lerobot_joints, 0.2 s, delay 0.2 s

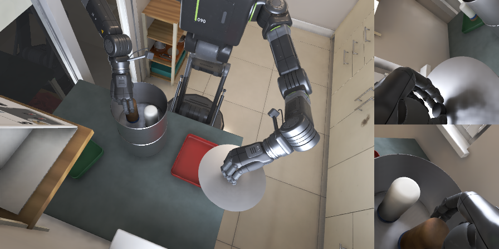R joints 117 47 -126 108 78 -39 42, 505 -180 268, 0 -1 -100, 90 43 -1, 45, tips 15 17 124, 24 76 126, 6 77 125, -10 43 56, -22 42 51. L joints 78 29 -37 52 77 -81 -61, 661 252 363, 30 3 -95, -37 93 -9, 16, tips 14 -32 124, 21 -63 125, 4 -64 125, -12 -59 122, -28 -61 109. Torso joints 386. Base. Camera 925 129 1028, -48 -8 -87, -33 94 9
{"right_j1.pos": 117.2, "right_j2.pos": 47.0, "right_j3.pos": -126.5, "right_j4.pos": 107.5, "right_j5.pos": 77.9, "right_j6.pos": -39.2, "right_j7.pos": 42.0, "right_grip.pos": 46, "right_thumb_x.pos": 15.2, "right_thumb_y.pos": 16.6, "right_thumb_z.pos": 124.3, "right_index_x.pos": 24.0, "right_index_y.pos": 75.9, "right_index_z.pos": 125.6, "right_middle_x.pos": 6.2, "right_middle_y.pos": 76.5, "right_middle_z.pos": 125.5, "right_ring_x.pos": -9.8, "right_ring_y.pos": 42.5, "right_ring_z.pos": 56.0, "right_little_x.pos": -22.1, "right_little_y.pos": 41.8, "right_little_z.pos": 51.1, "left_j1.pos": 77.9, "left_j2.pos": 28.8, "left_j3.pos": -37.1, "left_j4.pos": 51.7, "left_j5.pos": 77.2, "left_j6.pos": -81.3, "left_j7.pos": -61.0, "left_grip.pos": 17, "left_thumb_x.pos": 13.6, "left_thumb_y.pos": -31.6, "left_thumb_z.pos": 124.0, "left_index_x.pos": 20.8, "left_index_y.pos": -62.6, "left_index_z.pos": 125.5, "left_middle_x.pos": 4.2, "left_middle_y.pos": -63.5, "left_middle_z.pos": 124.9, "left_ring_x.pos": -12.4, "left_ring_y.pos": -58.9, "left_ring_z.pos": 121.8, "left_little_x.pos": -27.9, "left_little_y.pos": -60.8, "left_little_z.pos": 109.2, "t1.pos": 386.1, "forward.pos": 0.0, "left.pos": 0.0, "turn_left.pos": 0.0}

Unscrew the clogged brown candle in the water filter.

{"right_j1.pos": 101.5, "right_j2.pos": 51.1, "right_j3.pos": -106.6, "right_j4.pos": 95.6, "right_j5.pos": 108.4, "right_j6.pos": -46.3, "right_j7.pos": -20.2, "right_grip.pos": 30, "right_thumb_x.pos": 15.2, "right_thumb_y.pos": 31.0, "right_thumb_z.pos": 122.3, "right_index_x.pos": 22.9, "right_index_y.pos": 70.1, "right_index_z.pos": 125.1, "right_middle_x.pos": 5.9, "right_middle_y.pos": 70.2, "right_middle_z.pos": 124.2, "right_ring_x.pos": -10.0, "right_ring_y.pos": 42.0, "right_ring_z.pos": 56.3, "right_little_x.pos": -21.7, "right_little_y.pos": 41.9, "right_little_z.pos": 51.0, "left_j1.pos": 78.0, "left_j2.pos": 28.8, "left_j3.pos": -37.1, "left_j4.pos": 51.6, "left_j5.pos": 77.2, "left_j6.pos": -81.3, "left_j7.pos": -61.1, "left_grip.pos": 1, "left_thumb_x.pos": 15.0, "left_thumb_y.pos": -46.6, "left_thumb_z.pos": 119.0, "left_index_x.pos": 19.8, "left_index_y.pos": -54.3, "left_index_z.pos": 122.1, "left_middle_x.pos": 3.9, "left_middle_y.pos": -58.4, "left_middle_z.pos": 122.6, "left_ring_x.pos": -12.4, "left_ring_y.pos": -58.8, "left_ring_z.pos": 121.8, "left_little_x.pos": -27.8, "left_little_y.pos": -60.8, "left_little_z.pos": 109.2, "t1.pos": 386.0, "forward.pos": 0.0, "left.pos": 0.2, "turn_left.pos": 0.0}
